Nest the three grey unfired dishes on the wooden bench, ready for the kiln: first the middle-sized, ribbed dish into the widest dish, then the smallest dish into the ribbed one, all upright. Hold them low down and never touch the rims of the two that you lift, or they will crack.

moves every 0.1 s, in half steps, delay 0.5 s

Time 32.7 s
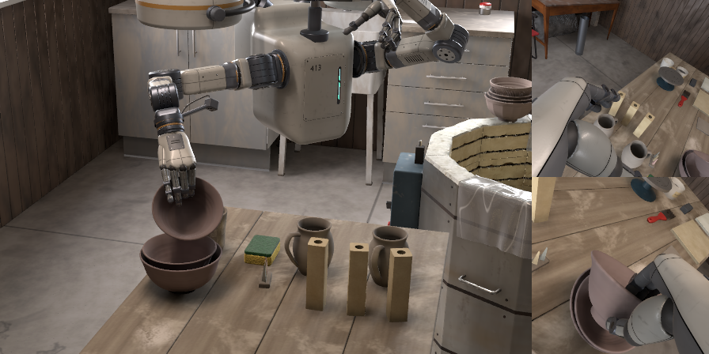C521 R456680676507600505525503403000t514535625i518549618m505549615r488577622l467614595e438640762 L558602739436558449436498577096t515512623i521394624m504394625r487393622l472396602e621620799

hold
R499514502492496494500
R498532503485492487500
R498542503483490486500
R498544503486492488500
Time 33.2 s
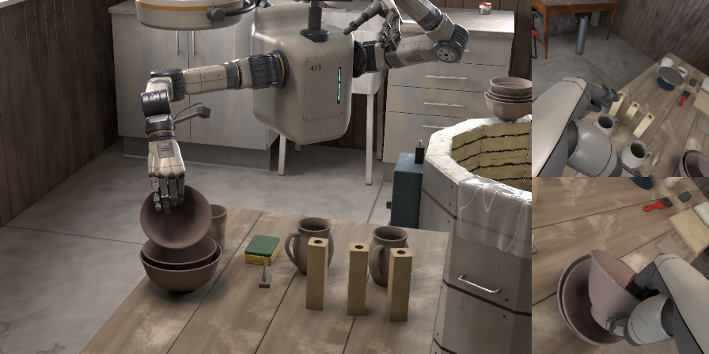C521 R453682675506600506524505403000t514535625i518549618m505549615r488577622l467614595e438640761 L558602739436558449436498577096t515512623i521394624m504394625r487393622l472396602e621620799

R499542504
R499538502
R499528502
R500518503
R500508503
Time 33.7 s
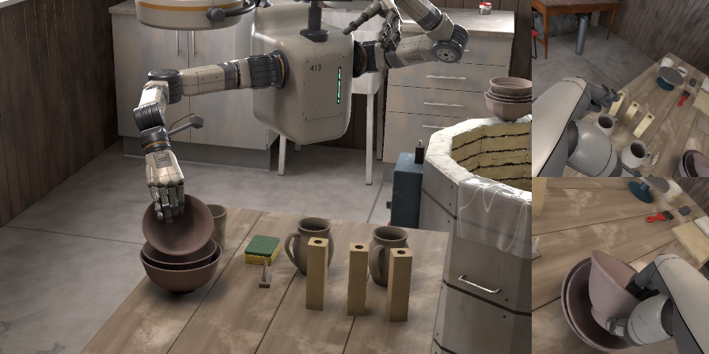C521 R453690675516599497530492405000t514535625i518549618m505549615r488577622l467614595e436642765 L558602739436558449436498577096t515512623i521394624m504394625r487393622l472396602e621620799

hold
hold
hold
Rt494487499i498509503m500510506r500510500l500501499
Rt493480500i498510503
